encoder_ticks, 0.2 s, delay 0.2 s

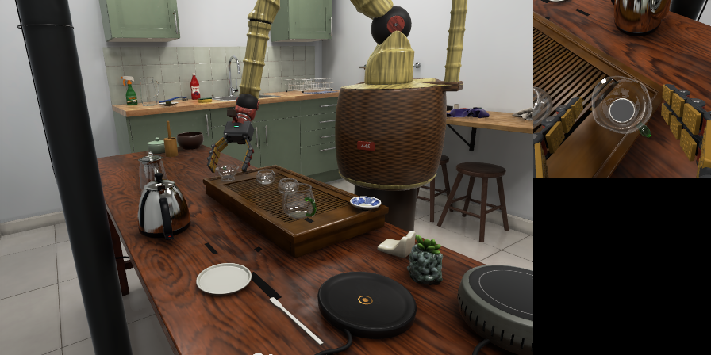R joints 56 39 44 85 93 46 17, 507 -345 840, 70 25 -67, 33 -94 -1, 105. Torso joints 333. Base. Camera 1308 469 1144, -74 -60 -29, -62 78 -4
2683,2497,2543,3011,3109,2574,2242,105,333,0,0,2048

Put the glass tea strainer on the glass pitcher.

2683,2497,2543,3011,3109,2574,2242,70,333,0,0,2048
